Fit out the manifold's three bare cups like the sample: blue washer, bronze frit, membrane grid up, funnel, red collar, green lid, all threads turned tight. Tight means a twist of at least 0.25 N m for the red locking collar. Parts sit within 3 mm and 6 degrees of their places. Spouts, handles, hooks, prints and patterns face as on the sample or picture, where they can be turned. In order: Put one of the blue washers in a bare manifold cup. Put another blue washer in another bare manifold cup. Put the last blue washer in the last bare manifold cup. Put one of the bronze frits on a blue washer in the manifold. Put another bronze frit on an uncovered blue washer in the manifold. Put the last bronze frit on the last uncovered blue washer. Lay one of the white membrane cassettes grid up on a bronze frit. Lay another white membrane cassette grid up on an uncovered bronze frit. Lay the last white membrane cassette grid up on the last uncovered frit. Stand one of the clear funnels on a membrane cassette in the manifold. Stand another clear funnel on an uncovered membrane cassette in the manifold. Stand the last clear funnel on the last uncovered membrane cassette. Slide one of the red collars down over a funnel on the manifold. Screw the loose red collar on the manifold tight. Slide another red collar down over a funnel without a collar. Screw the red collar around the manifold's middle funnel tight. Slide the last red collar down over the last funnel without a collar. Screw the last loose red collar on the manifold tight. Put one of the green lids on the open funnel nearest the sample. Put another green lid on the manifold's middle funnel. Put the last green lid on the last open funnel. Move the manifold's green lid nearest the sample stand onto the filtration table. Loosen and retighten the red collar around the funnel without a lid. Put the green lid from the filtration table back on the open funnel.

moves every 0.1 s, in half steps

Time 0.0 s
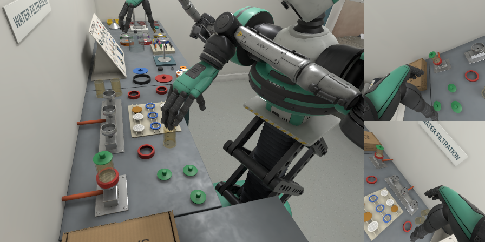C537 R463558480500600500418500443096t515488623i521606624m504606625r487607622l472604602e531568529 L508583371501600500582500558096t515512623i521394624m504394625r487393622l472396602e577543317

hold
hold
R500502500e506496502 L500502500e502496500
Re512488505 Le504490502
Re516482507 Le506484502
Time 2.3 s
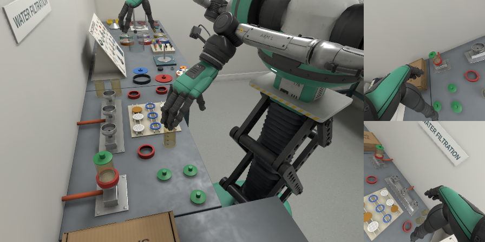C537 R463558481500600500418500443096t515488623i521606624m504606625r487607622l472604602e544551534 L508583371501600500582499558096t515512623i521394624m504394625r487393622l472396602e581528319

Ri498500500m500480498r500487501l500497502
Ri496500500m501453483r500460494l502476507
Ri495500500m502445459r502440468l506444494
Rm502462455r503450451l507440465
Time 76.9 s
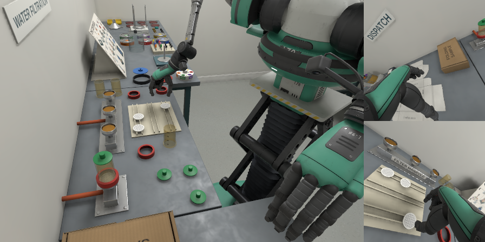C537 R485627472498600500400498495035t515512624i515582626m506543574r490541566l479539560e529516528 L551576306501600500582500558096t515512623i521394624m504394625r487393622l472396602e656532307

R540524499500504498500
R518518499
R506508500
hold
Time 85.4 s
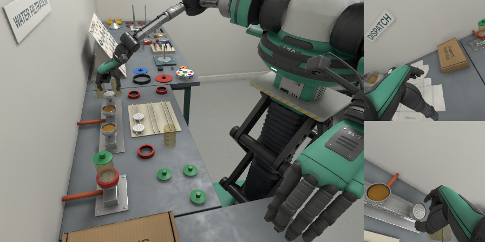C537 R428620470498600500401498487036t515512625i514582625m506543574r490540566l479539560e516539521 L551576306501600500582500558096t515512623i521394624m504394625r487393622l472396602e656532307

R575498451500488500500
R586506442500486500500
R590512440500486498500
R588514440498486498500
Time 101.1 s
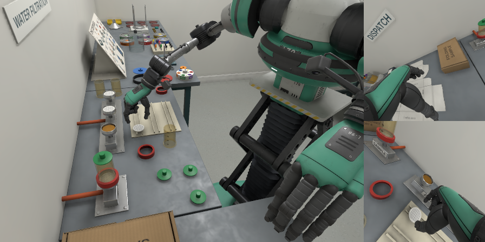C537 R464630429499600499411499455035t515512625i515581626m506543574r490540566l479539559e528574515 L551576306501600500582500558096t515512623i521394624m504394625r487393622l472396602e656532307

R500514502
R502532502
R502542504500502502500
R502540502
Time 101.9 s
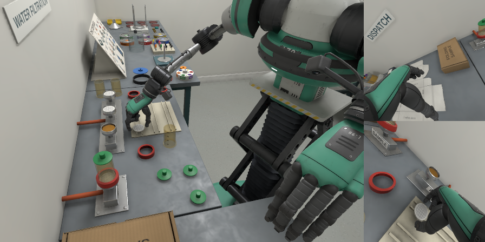C537 R464640430498600499410498456035t515512625i515581626m506543574r490540566l479539559e531579513 L551576306501600500582500558096t515512623i521394624m504394625r487393622l472396602e656532307

hold
hold
hold
Rt500505500i500495500
hold
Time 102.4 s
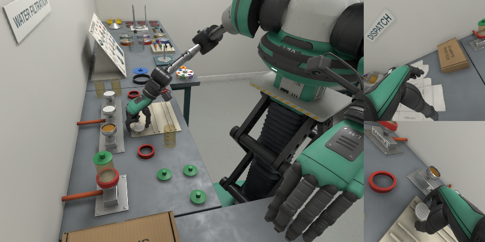C537 R464641430498600499410498456034t515513625i515580626m506543574r490540566l479539559e531579513 L551576306501600500582500558096t515512623i521394624m504394625r487393622l472396602e656532307

Rt500505500i500495500
Rt500504500i500495500
Rt500504500
Rt500502499m500500499r500500499
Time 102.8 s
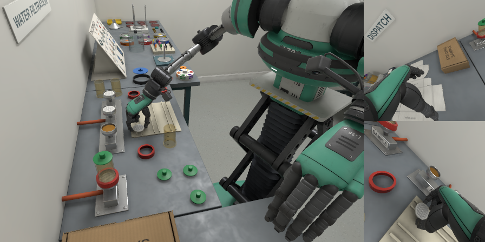C537 R464641430498600499410498456026t515518625i515575626m506543574r490540566l479539559e531579513 L551576306501600500582500558096t515512623i521394624m504394625r487393622l472396602e656532307

Rm500500498r500500498l500500498
Rt500503499i501495499m500500497r500500497
Rt500504500
Ri500496499m500500498l500500499
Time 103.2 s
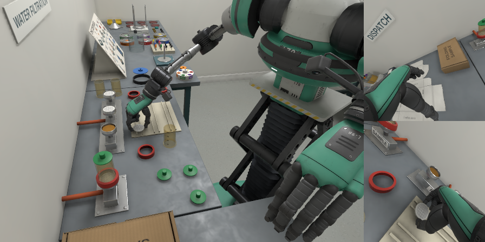C537 R464641430498600499410498456026t515517624i515574625m506543571r491540563l479539557e531579513 L551576306501600500582500558096t515512623i521394624m504394625r487393622l472396602e656532307

hold
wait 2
R500498500
hold
R500496500
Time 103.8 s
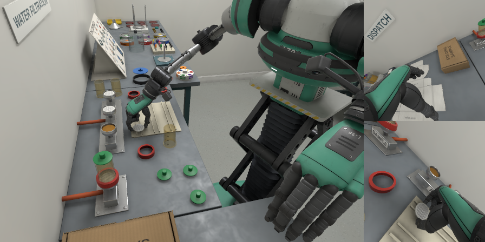C537 R464641430498600499410498456026t515518624i515574625m507543570r491540563l479539557e531579513 L551576306501600500582500558096t515512623i521394624m504394625r487393622l472396602e656532307

R500496500
R500492500
R500488500
R500476498
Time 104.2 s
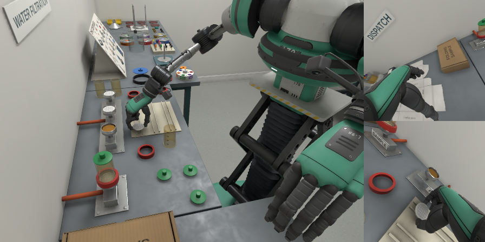C537 R464639430498600499410498456026t515518624i515574625m507543570r491540563l479539557e531578513 L551576306501600500582500558096t515512623i521394624m504394625r487393622l472396602e656532307

R498458496500498500500
R487440491
R475430480500498498500
R464434470500498498500
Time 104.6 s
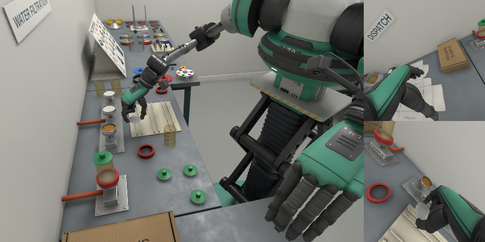C537 R460627427498600499411498455026t515518624i515574625m507543570r491540563l479539557e527576513 L551575306501600500582500558096t515512623i521394624m504394625r487393622l472396602e656532307

R456440463
R449448457500498500500
R445454451
R445460451500498500500
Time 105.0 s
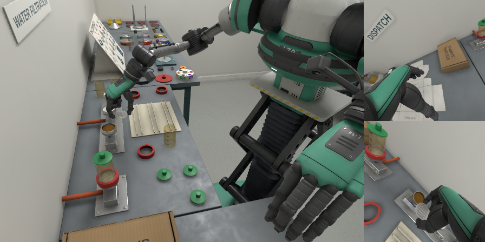C537 R450617418499600499411498454026t515518624i515574625m507543570r491540563l479539557e519578503 L551576306501600500582500558096t515512623i521394624m504394625r487393622l472396602e656532307

R447466453500498500500
R456478463
R468492474498498500500
R483502485
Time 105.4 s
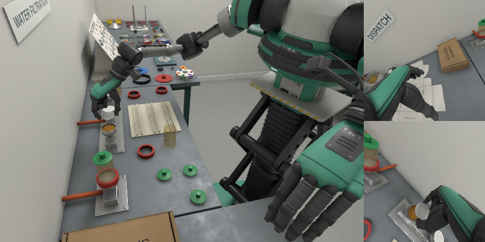C537 R442614411499600499412499452026t515518624i515574625m507543570r491540563l479539557e513579492 L551576306501600500582500558096t515512623i521394624m504394625r487393622l472396602e656532307

R493502492
R498502498500500502500
hold
R500500502
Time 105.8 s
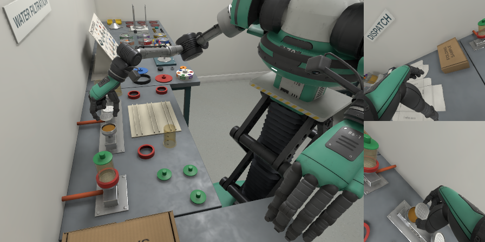C537 R441614410499600499412498452026t515518624i515574625m507543570r491540563l479539557e513579491 L551576306501600500582500558096t515512623i521394624m504394625r487393622l472396602e656532307

hold
hold
R500500502
hold
R500500502
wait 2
R500512500
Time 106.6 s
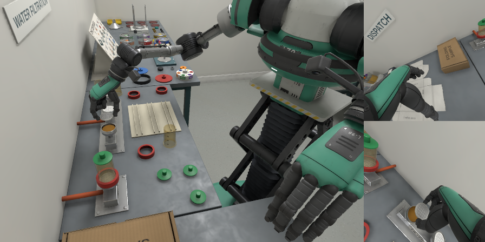C537 R441614410499600499412498452026t515518624i515574625m507543570r491540563l479539557e513579491 L551576306501600500582500558096t515512623i521394624m504394625r487393622l472396602e656532307

R500526498
R500534498
R500530498
R500526498
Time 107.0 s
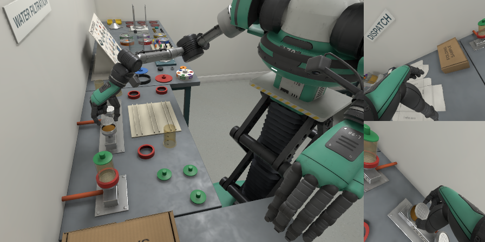C537 R441620410499600499412498452026t515518624i515574625m507543570r491540563l479539557e514581491 L551576306501600500582500558096t515512623i521394624m504394625r487393622l472396602e656532307

R500520500
R500514500502500500500
R500508500
R500504500
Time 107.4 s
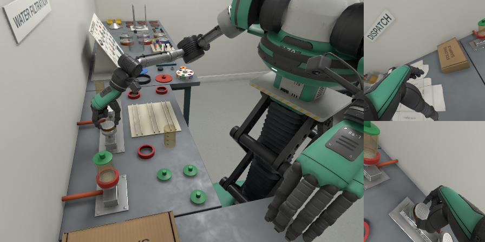C537 R441623410499600500412499452026t515518624i515574625m507543570r491540563l479539557e514581490 L551576306501600500582500558096t515512623i521394624m504394625r487393622l472396602e656532307

hold
hold
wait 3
R500500498
hold
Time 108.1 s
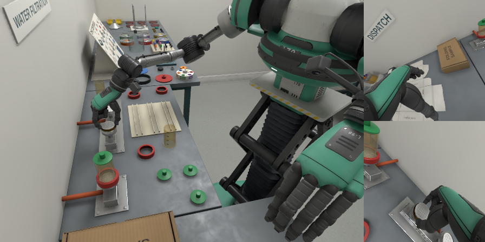C537 R441623410499600500412499452026t515518624i515574625m507543570r491540563l479539557e514582490 L551576306501600500582500558096t515512623i521394624m504394625r487393622l472396602e656532307

hold
hold
Rt500502500i501498500
Rt500501500i500499500
Rt500499500i500501500
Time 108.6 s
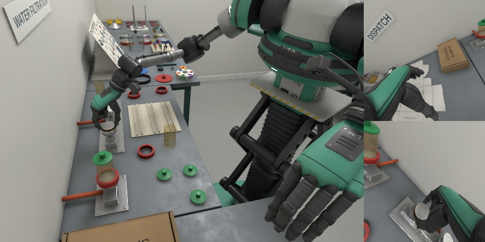C537 R441623410499600500412499452027t515517625i515574625m507543570r491540563l479539557e514582490 L551576306501600500582500558096t515512623i521394624m504394625r487393622l472396602e656532307

Rt500498500i500502500
Rt500497500i500503500
Rt500497500i500503500
Ri500503500m500500502r500500501l500500501
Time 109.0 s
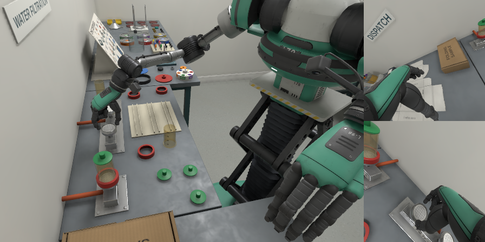C537 R441623410499600500412499452032t515514625i515578625m507543570r491540563l479539557e514582490 L551576306501600500582500558096t515512623i521394624m504394625r487393622l472396602e656532307

Rt500499500m500500503r500500502l500500502
hold
Ri500501500r500500502
Rm500500501l500500501
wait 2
R504488500500502500500t500497500i500504500
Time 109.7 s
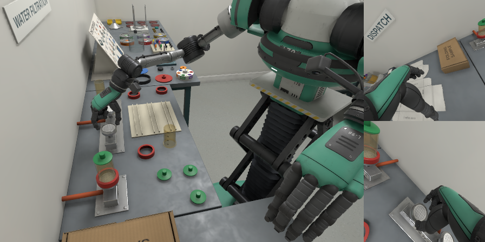C537 R441623410499600500412499452033t515513625i515580625m506543574r491540566l478539559e514582490 L551576306501600500582500558096t515512623i521394624m504394625r487393622l472396602e656532307

R512480499500508500500
R536476502500520500500
R562478502500534500500
R586482502500546500500
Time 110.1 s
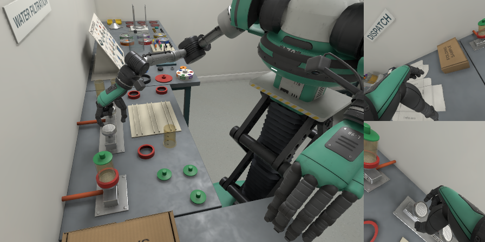C537 R448619410499600500407499464038t515511625i515583625m506543574r491540566l478539559e516583491 L551576306501600500582500558096t515512623i521394624m504394625r487393622l472396602e656532307

R602486501500552498500
R610490501500556498500
R610492501500558498500
R610492501500558498500e530536466
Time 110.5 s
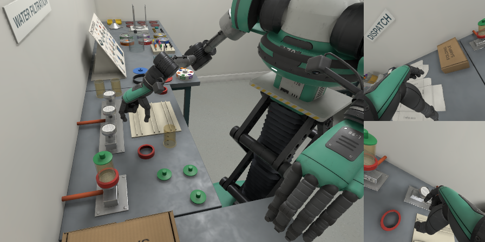C537 R469617411499600499400499501038t515511625i515583625m506543574r491540566l478539559e523590489 L551576306501600500582500558096t515512623i521394624m504394625r487393622l472396602e656532307

R606492501502554498500
R582494501502542498500
R558496494500528500500e572554439
R542498497500520498500e613568423
